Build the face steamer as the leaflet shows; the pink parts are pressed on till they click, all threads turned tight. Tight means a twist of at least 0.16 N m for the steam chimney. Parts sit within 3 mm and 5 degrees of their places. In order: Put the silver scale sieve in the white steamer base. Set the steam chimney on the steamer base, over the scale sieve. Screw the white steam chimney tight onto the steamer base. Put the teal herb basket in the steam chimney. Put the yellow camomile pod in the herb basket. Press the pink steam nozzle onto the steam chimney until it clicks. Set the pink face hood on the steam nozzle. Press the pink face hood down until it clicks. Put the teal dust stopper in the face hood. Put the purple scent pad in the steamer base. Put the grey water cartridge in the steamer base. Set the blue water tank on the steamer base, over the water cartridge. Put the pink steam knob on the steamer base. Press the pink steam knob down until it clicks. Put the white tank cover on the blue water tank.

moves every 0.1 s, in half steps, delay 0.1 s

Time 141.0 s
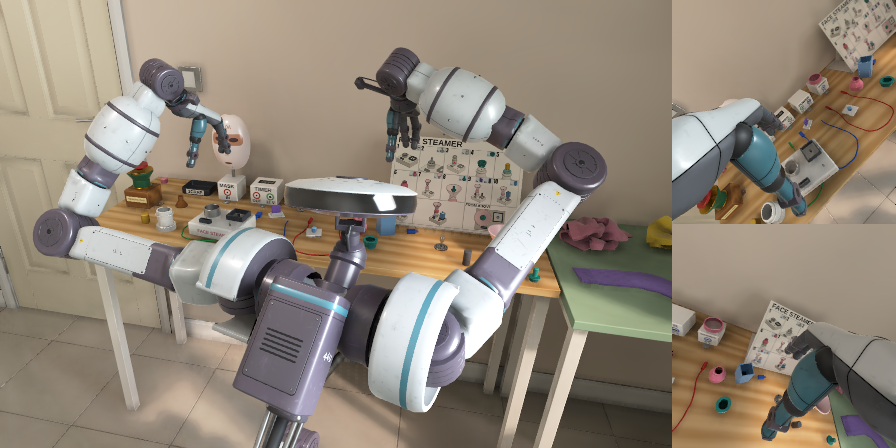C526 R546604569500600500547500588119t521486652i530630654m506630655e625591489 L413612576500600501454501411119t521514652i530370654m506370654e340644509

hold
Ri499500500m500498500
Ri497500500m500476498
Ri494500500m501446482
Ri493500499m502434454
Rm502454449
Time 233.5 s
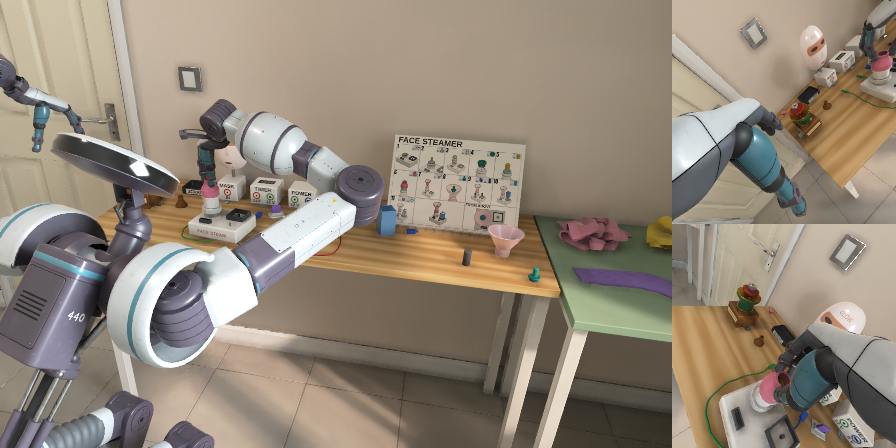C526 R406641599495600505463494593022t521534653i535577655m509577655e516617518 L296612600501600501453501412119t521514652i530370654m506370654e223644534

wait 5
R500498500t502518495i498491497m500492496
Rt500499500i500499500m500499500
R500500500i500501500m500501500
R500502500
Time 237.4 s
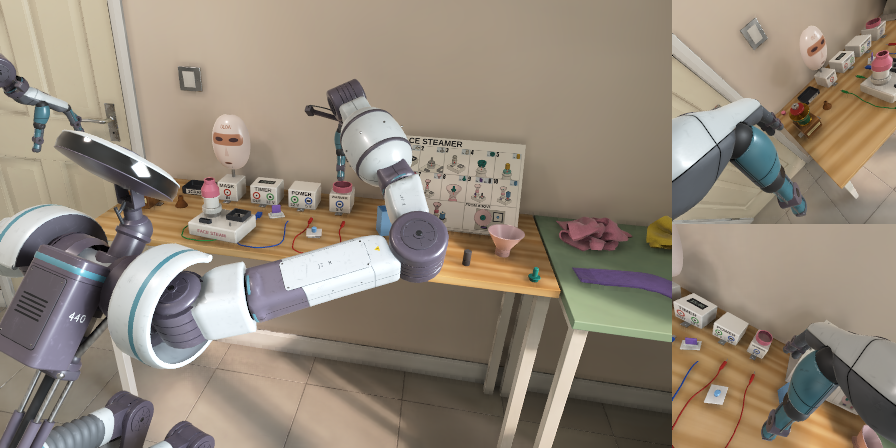C526 R514623583500600503530497595119t521486651i534630654m509630655e544621460 L296612600501600501453501412119t521514652i530370654m506370654e223644534

R612520484499522498500e507514464
R612522484499522498500e506508465
R612520484499522498500
R612522484501522497500
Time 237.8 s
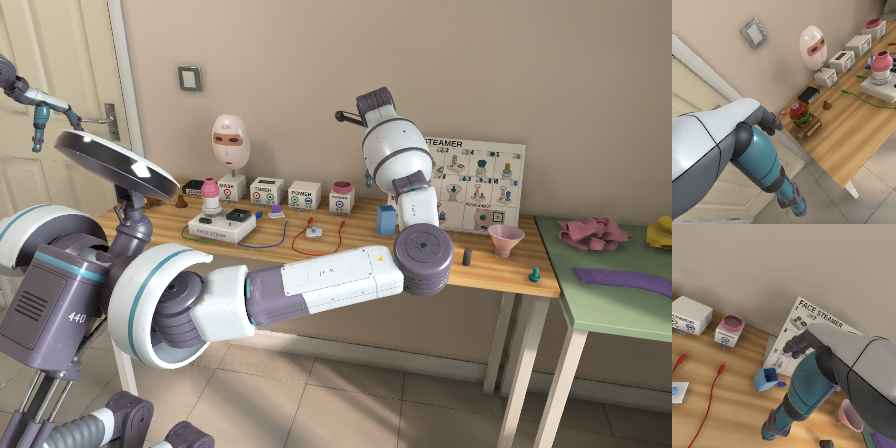C526 R537627580500600502544498590119t521486651i534630654m509630655e546624453 L296612600501600501453501412119t521514652i530370654m506370654e223644534

R612526484500522500500
R612528484500522500500e502510482
R613526483499522498500
R611526483501520497500
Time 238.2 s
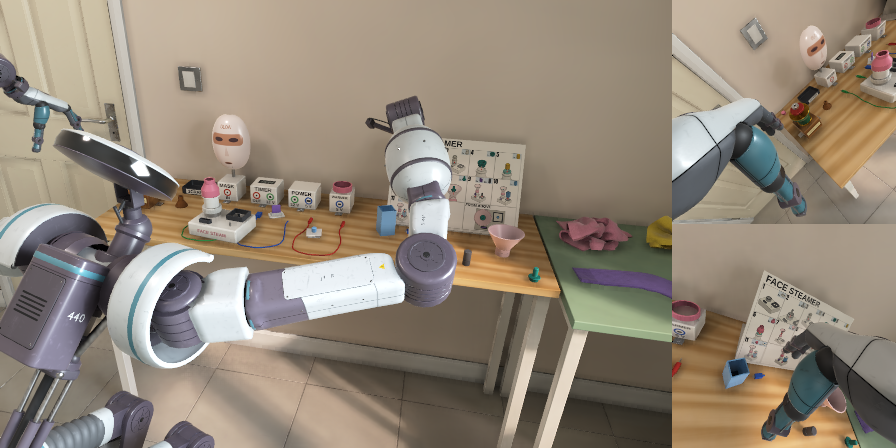C526 R560632576500600502558498582119t521486651i534630654m509630655e547627449 L296612600501600501453501412119t521514652i530370654m506370654e223644534

R610528485501520497500
R610530485499520498500e502506499
R610530485499520498500e501500504
R609530484499518498500
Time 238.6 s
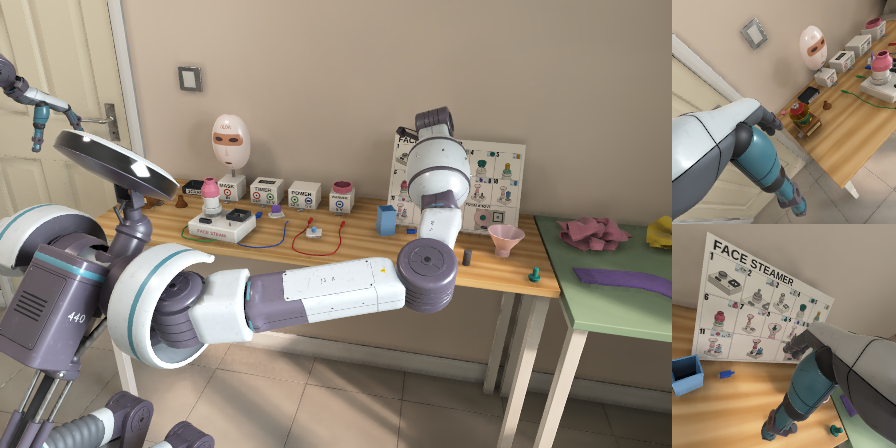C526 R583638573501600501569499573119t521486651i534630654m509630655e547629448 L296612600501600501453501412119t521514652i530370654m506370654e223644534

R610532485501518497500
R610536485501518497500
R608536486501518497500e500502522
R606536486499516498500
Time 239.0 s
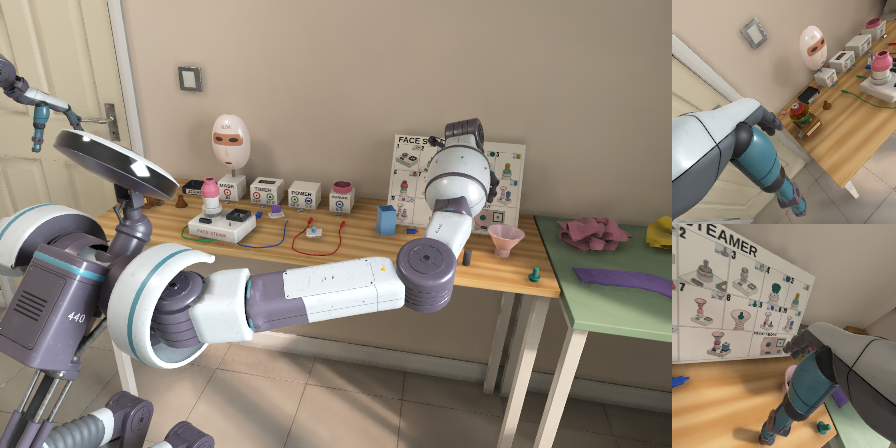C526 R605644569501600500577499563119t521486651i534630654m509630655e547630451 L296612600501600501453501412119t521514652i530370654m506370654e223644534

R598532489499514498500
R584534490501512497500
R561528494501508497500
R536522496501506497500
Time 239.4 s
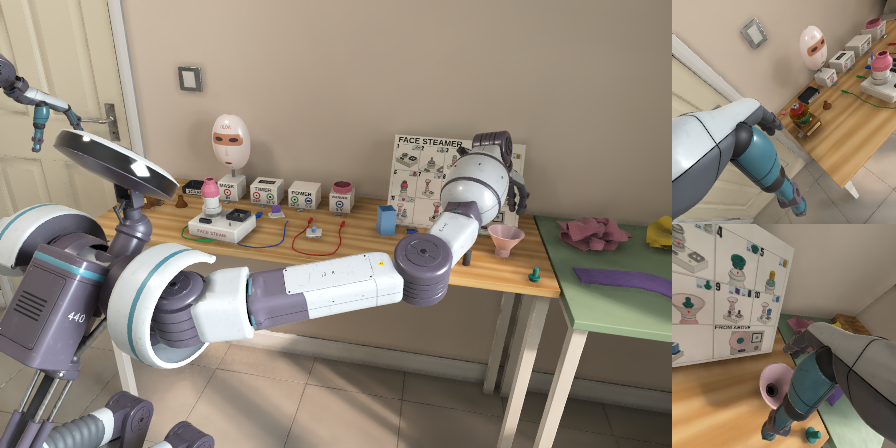C526 R625651566501600500583500555119t521486651i534630654m509630655e546631457 L296612600500600501453501412119t521514652i530370654m506370654e223644534

R514512500
hold
hold
hold
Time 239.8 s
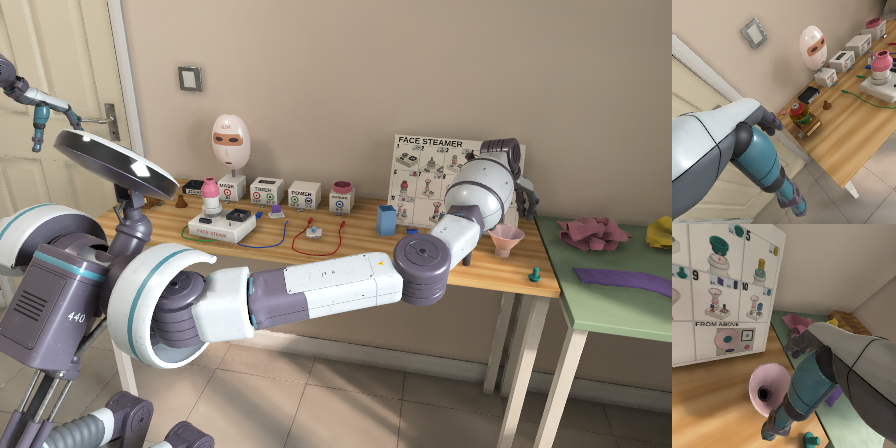C526 R630654565502600500585499553119t521486651i534630654m509630655e546632459 L296612600501600501453501412119t521514652i530370654m506370654e223644534

hold
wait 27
R500504500
R500510500
R499520498
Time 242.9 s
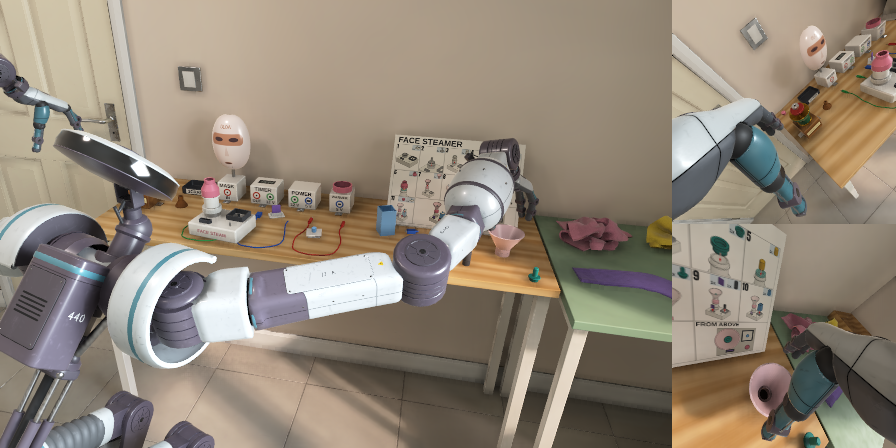C526 R630655565502600500585498553119t521486651i534630654m509630655e546632459 L296612600501600501453501412119t521514652i530370654m506370654e223644534

R497528499501500502500
R497532499
R498532501e501506487
R500524500e501504490
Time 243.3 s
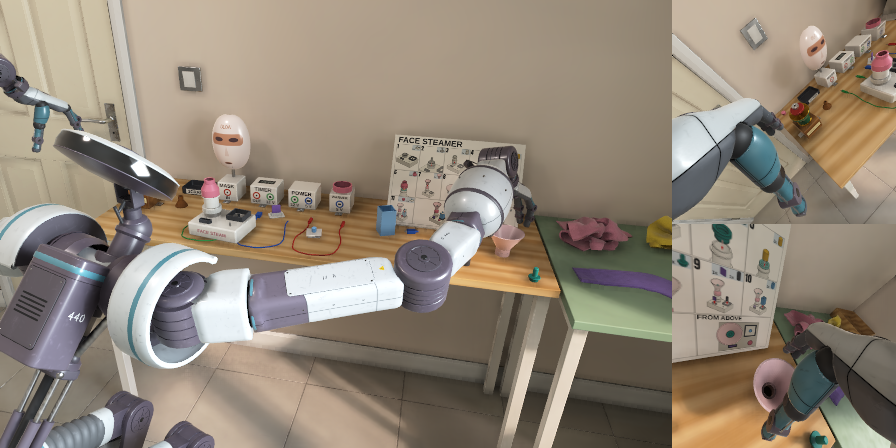C526 R629660565501600500585499553119t521486651i534630654m509630655e547635457 L296612600501600501453501412119t521514652i530370654m506370654e223644534

R500514500
hold
hold
hold
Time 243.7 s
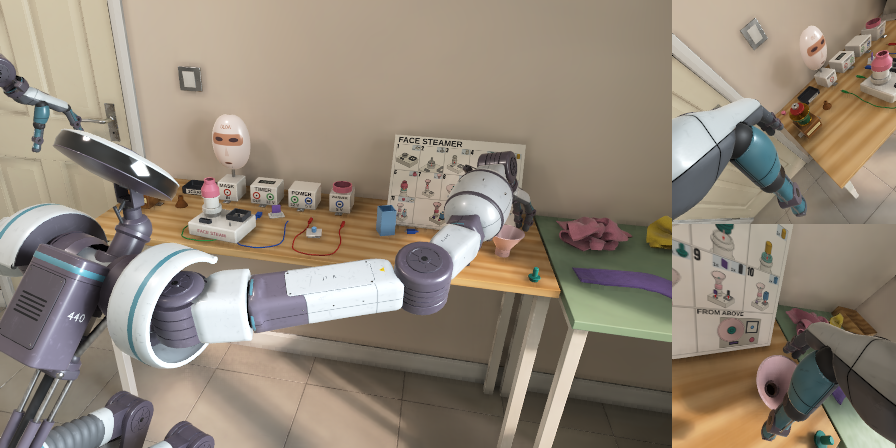C526 R629663565501600500585499553119t521486651i534630654m509630655e547635456 L296612600501600501453501412119t521514652i530370654m506370654e223644534

R500500500
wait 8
Rt500509502i500498501m500497500
Rt500512502i500496501m500495500
Ri500495501
Rt500506501i500497500m500496500
Rt500504500i500501499m500496500
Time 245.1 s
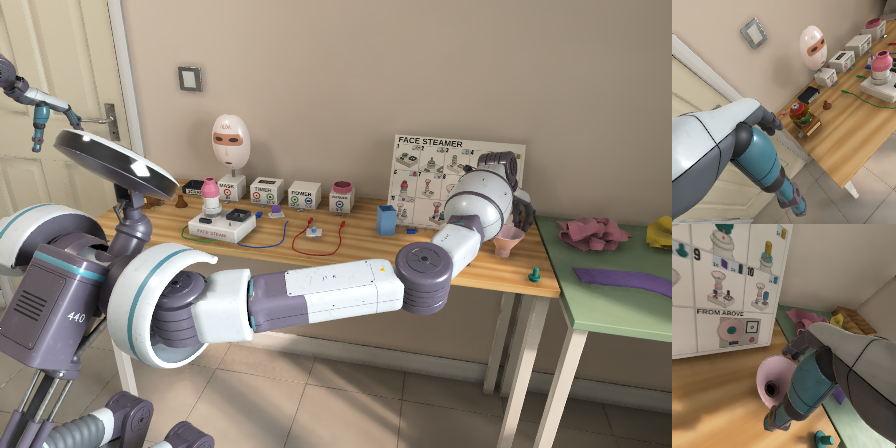C526 R629663565501600500585499553109t521495653i534624656m509627655e547635456 L296612600501600501453501412119t521514652i530370654m506370654e223644534

Rt500501500i500505498m500496500
Rt500498500i500509498m500495500
Rm500495500
Rm500495500
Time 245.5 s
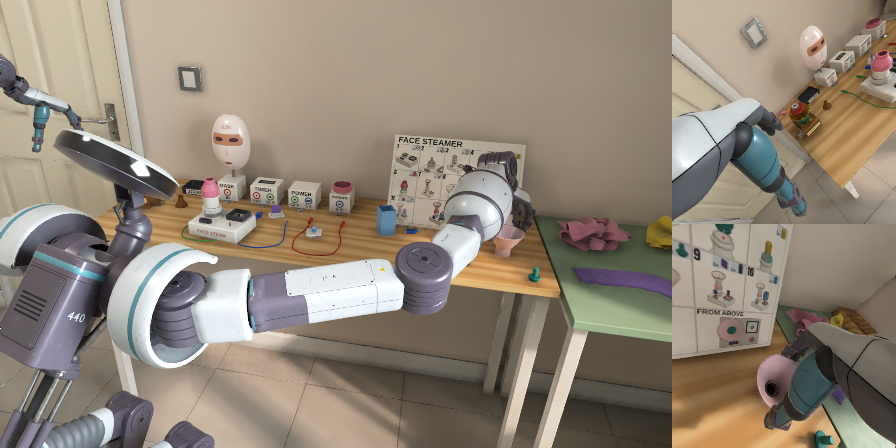C526 R629663565501600500585499553104t521497653i533623656m509620655e547635456 L296612600501600501453501412119t521514652i530370654m506370654e223644534

Rm500495500
Rt500499500m500495500
Rt500501500m500499500
Rt501511502i500497501m500497500
Rt501520502i500493502m500494500
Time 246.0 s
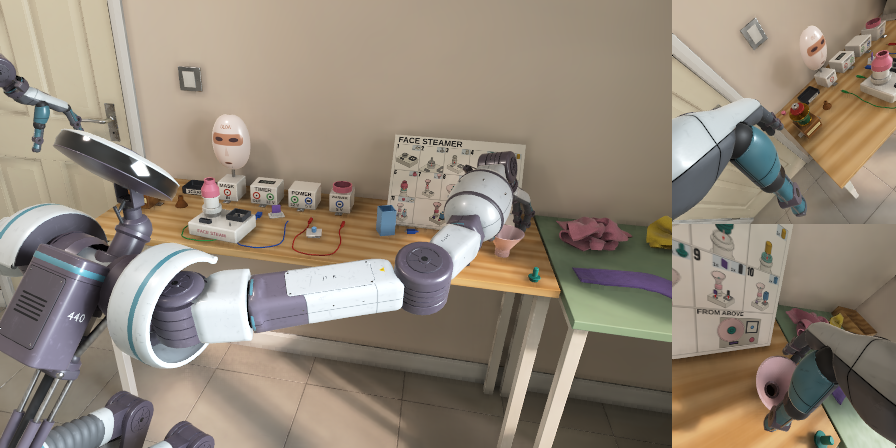C526 R629663565501600500585499553105t521495653i533626655m509615655e547635456 L296612600501600501453501412119t521514652i530370654m506370654e223644534

R500494500t501522501i500491502m500490499
R500480500500498500500t500518501m500488499
R494464502500496500500m500485499
R481450503500494500500t499517501
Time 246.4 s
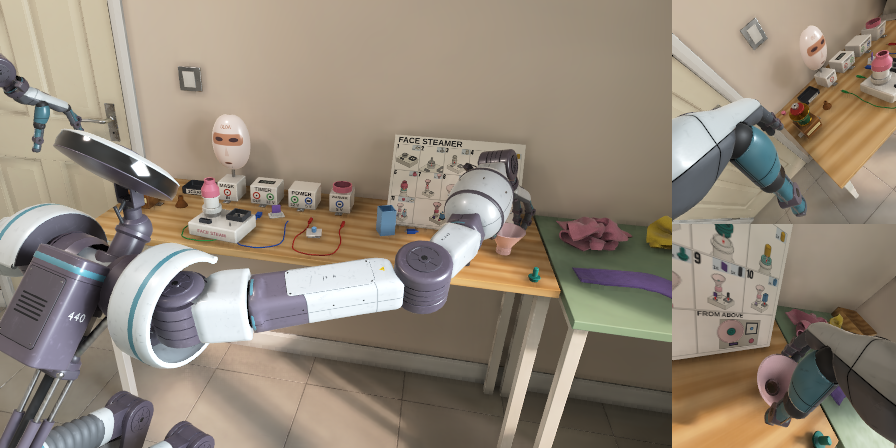C526 R629661565501600500584499554096t522502654i533619657m509617654e547635457 L296612600500600501453501412119t521514652i530370654m506370654e223644534

R463442505500494500500
R439440509500490500500
R418444510500488500500e501482476
R401448513500486500500e501484468
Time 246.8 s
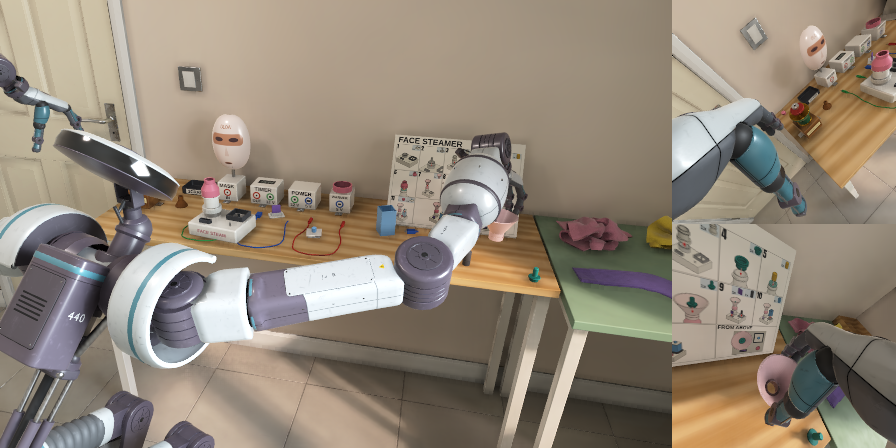C526 R620649567501600501581499558096t522501654i533619657m509617654e547632456 L296612600500600501453501412119t521514652i530370654m506370654e223644534

R392454514500486500500e500486471
R388462516498484501500e501492483
R388464519499484503500e500490488
R387468517499484503500e500492493
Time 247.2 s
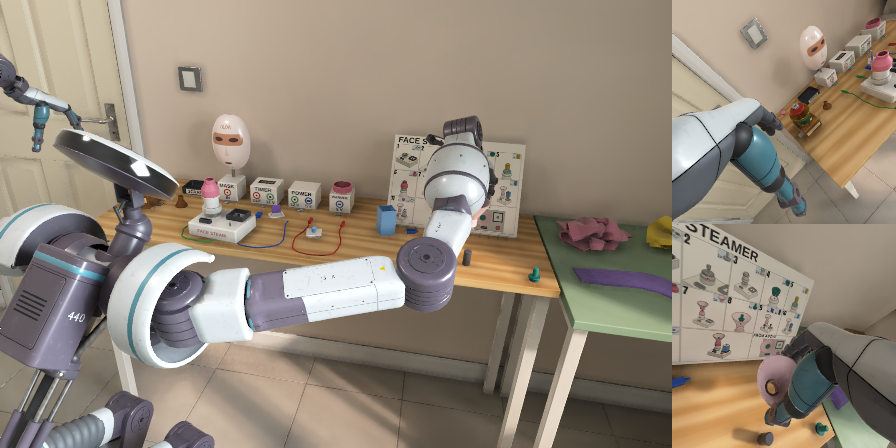C526 R599640570502600501575498566096t522501654i533619657m509617654e547629450 L296612600501600501453501412119t521514652i530370654m506370654e223644534

R385466518499482503500e498490497
R382470517498482501500e498490501
R382470517498482501500e497486507
R383472519499482503500e498490511
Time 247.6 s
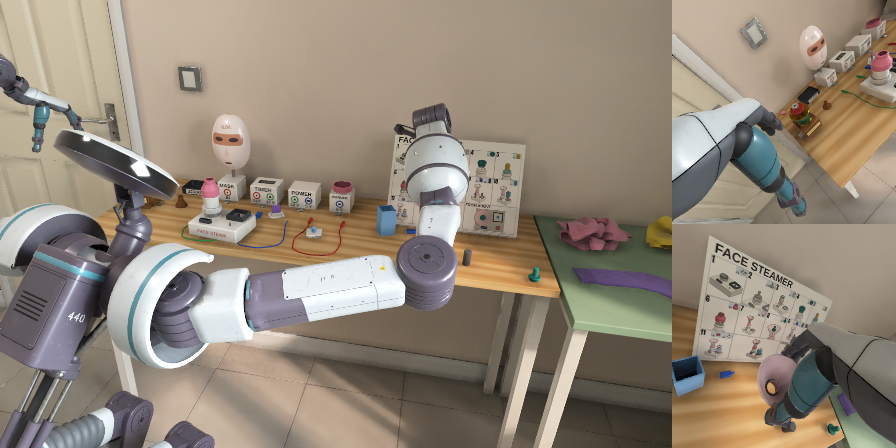C526 R576634573502600501567498575096t522501654i533619657m509617654e547628448 L296612600501600501453501412119t521514652i530370654m506370654e223644534

R385472518499480503500e497490514
R383474519499480503500e496486519
R382472517499480503500e495482518
R382472517499480503500t498517501
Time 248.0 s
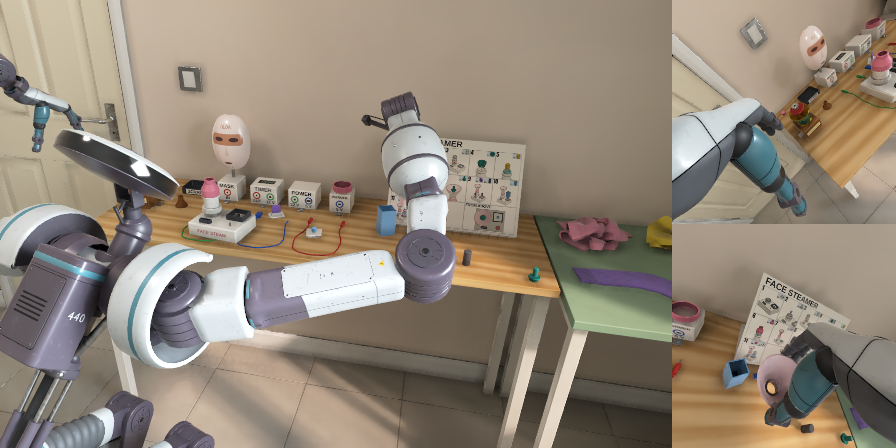C526 R552628577502600501556498583096t522501654i533619657m509617654e546625451 L296612600500600501453501412119t521514652i530370654m506370654e223644534

R385472518498480501500
R385474518498480501500
R385474518501480502500e490476535
R382474517501480502500e488472537
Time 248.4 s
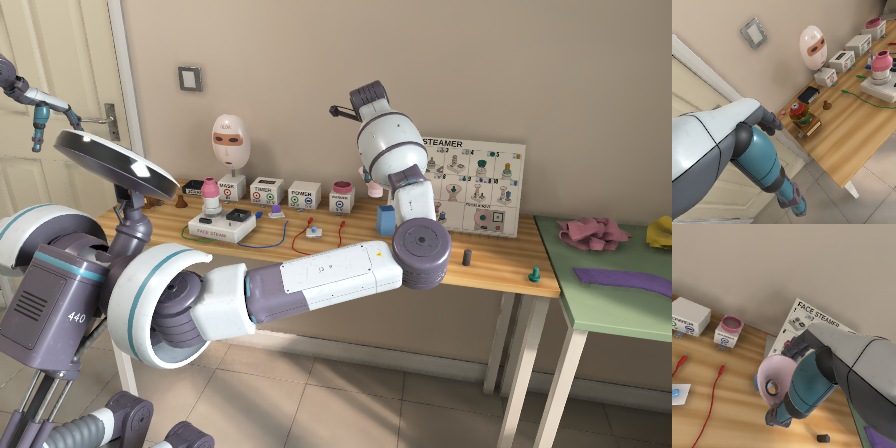C526 R529623580502600501544499590096t520501654i533619657m509617654e545622457 L296612600500600501453501412119t521514652i530370654m506370654e223644534

R384474516499480503500e487476542
R385474518498480501500e484474549
R386476520498480501500
R385474518501480502500
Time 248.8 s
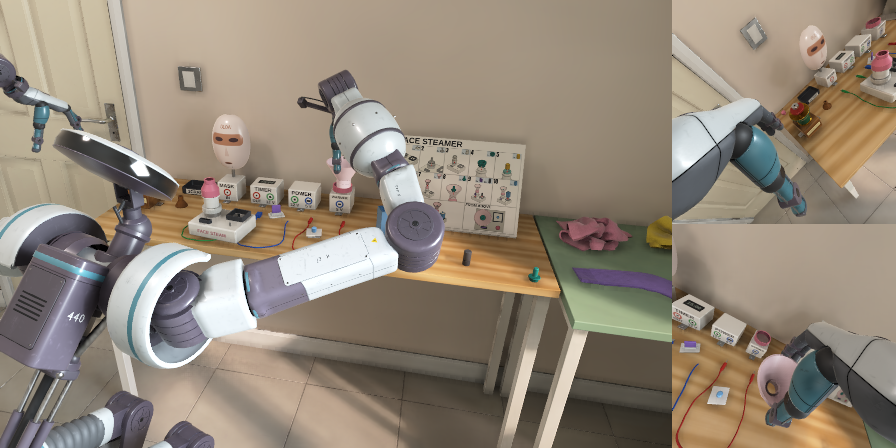C526 R505618584501600501531499595096t520501654i533619657m509617654e542617465 L296612600500600501453501412119t521514652i530370654m506370654e223644534

R384476516501480502500e480476549
R384478516500482500500
R385476518500482500500e473492572
R385478518499482503500e468498583
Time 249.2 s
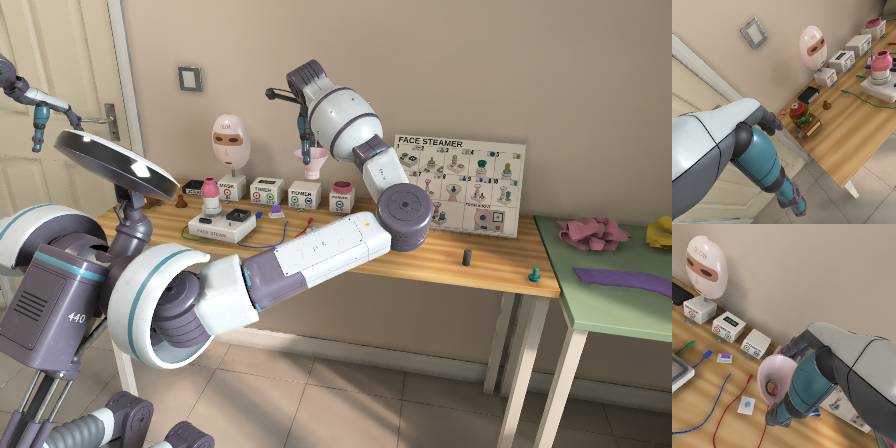C526 R482613587501600501518498598096t520501654i533619657m509617654e538611476 L296612600500600501453501412119t521514652i530370654m506370654e223644534

R385482518499480503500e466490575
R384480516500482500500
R383480515500482500500
R382484517500482500500
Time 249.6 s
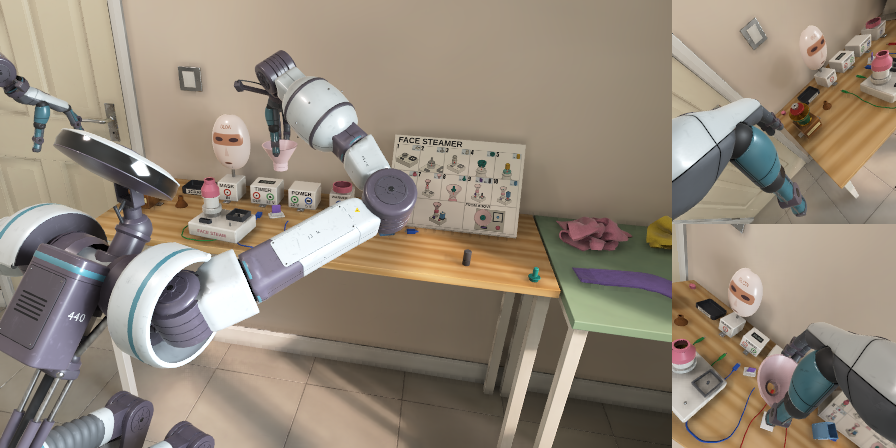C526 R458608591501600501505499600096t520501654i533619657m509617654e531609491 L296612600500600501453501412119t521514652i530370654m506370654e223644534

R383488519500482500500e449472565
R383490519501484502500e449472560
R384492516501484502500t501517501m500485500e446474559
R384500516501484502500e444480561
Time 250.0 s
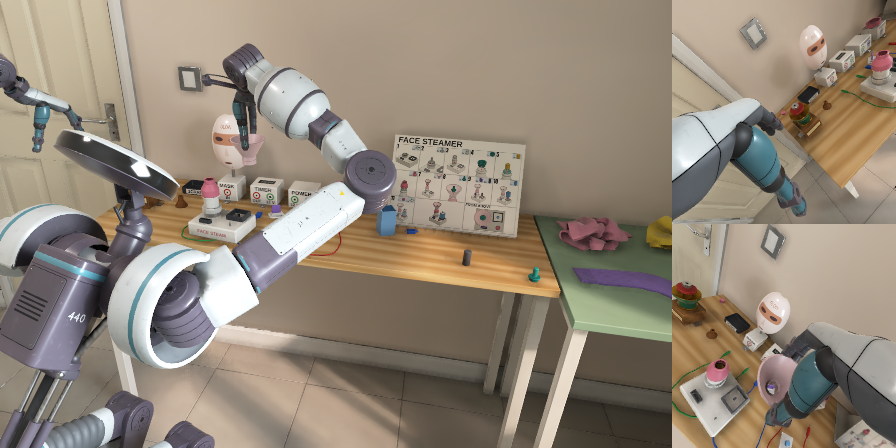C526 R435606595501600501493499600096t520501654i533619657m509617654e521603505 L296612600500600501453501412119t521514652i530370654m506370654e223644534

R387510517500486500500
R398522516500488500500
R415532513501488502500
R439542509501490502500
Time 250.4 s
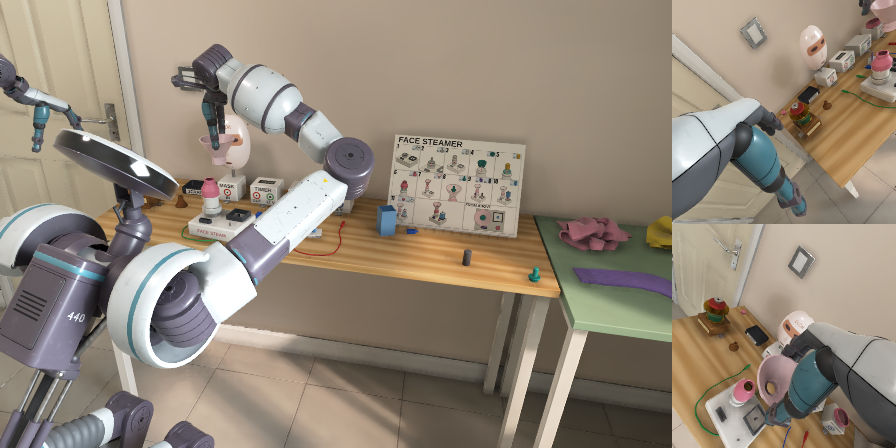C526 R412608598501600501484499599096t522501654i533619657m509617655e509600517 L296613600500600501453501412119t521514652i530370654m506370654e223644534

R463548505499494503500e490516518
R483546504e504520507
R496534501501498502500
R500518500
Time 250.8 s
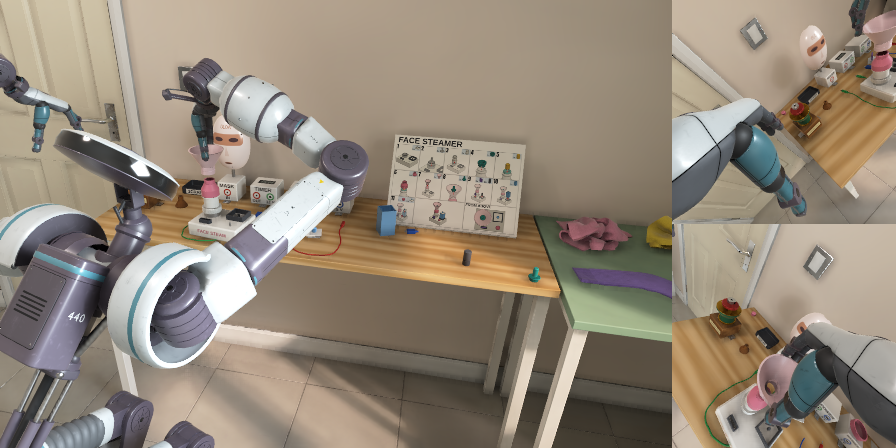C526 R405617599500600501480499598096t522501654i533619657m509617655e506603522 L296612600500600501453501412119t521514652i530370654m506370654e223644534

hold
hold
Rt499517501
R500504500
R503508501499500498500
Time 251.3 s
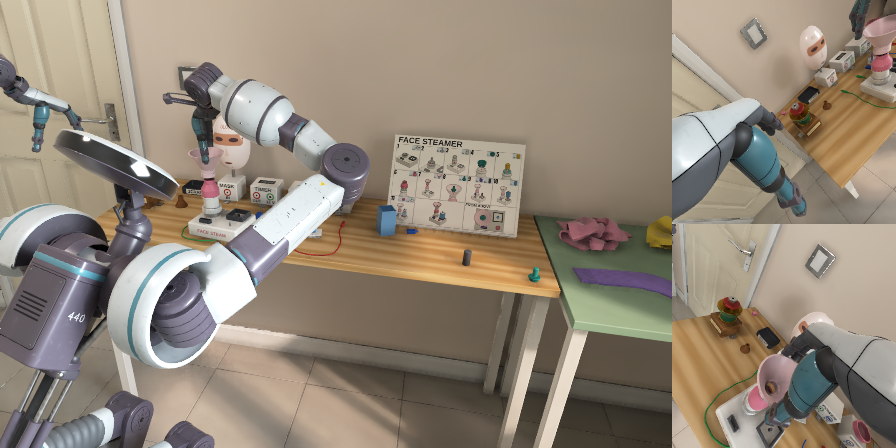C526 R405619599500600502479498598096t521501654i533619657m509617655e507605522 L296612600501600501453501412119t521514652i530370654m506370654e223644534

R503510501
R501510502497500499500
R500510500497500499500
R500512500
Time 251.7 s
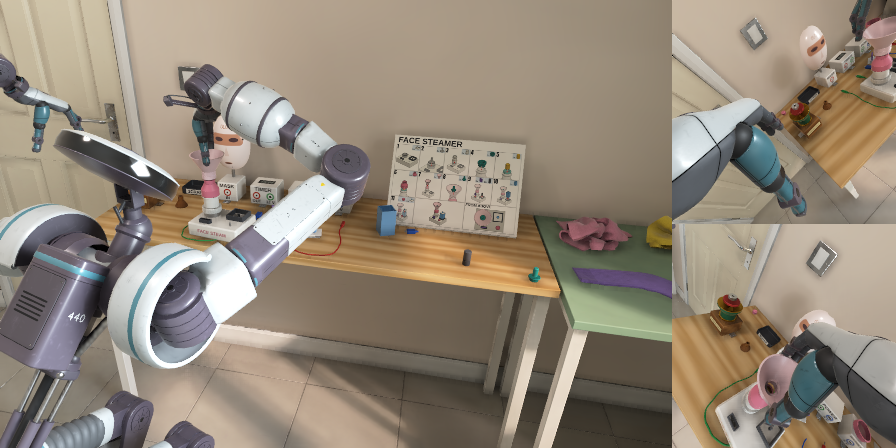C526 R406621599500600501479499598096t521501654i533619657m509617655e507606522 L296612600501600501453501412119t521514652i530370654m506370654e223644534

R500512500
R500512500
R500510500
R500510500
